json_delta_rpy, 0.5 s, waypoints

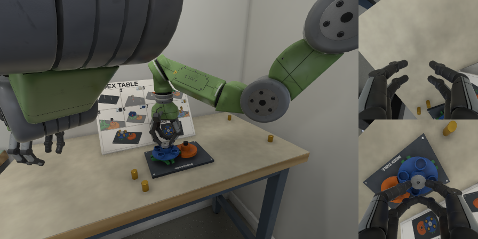R 457 -41 886, 1 0 -100, 72 69 0, 24, tips 17 -19 146, 18 20 146, -18 6 141, -18 -5 141. L 542 322 922, 0 0 -100, 74 -67 0, 43, tips 18 30 146, 18 -30 146, -18 -30 146, -18 30 146. Base. Camera -24 217 1183, 78 -51 -37, -56 -83 -3

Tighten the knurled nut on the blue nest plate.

{"right": {"position": {"x": -3.6, "y": -0.4, "z": 0.4}, "rotation": {"roll": -0.1, "pitch": 0.2, "yaw": -7.8}, "grip": 0.07, "thumb": {"thumb_x": 1.3, "thumb_y": 23.1, "thumb_z": -11.0}, "index": {"index_x": -2.0, "index_y": -36.1, "index_z": -19.1}, "middle": {"middle_x": 0.0, "middle_y": -16.9, "middle_z": -9.1}, "ring": {"ring_x": 0.0, "ring_y": 17.0, "ring_z": -10.0}}, "left": {"position": {"x": -0.3, "y": 0.1, "z": 0.2}, "grip": 0.35, "index": {"index_x": 0.0, "index_y": -0.3, "index_z": 0.6}, "middle": {"middle_x": 0.0, "middle_y": -0.3, "middle_z": 0.6}, "ring": {"ring_x": 0.0, "ring_y": 0.3, "ring_z": 0.6}}, "base": {"forward": 0.1, "left": 0.0, "turn_left": 0.0}}
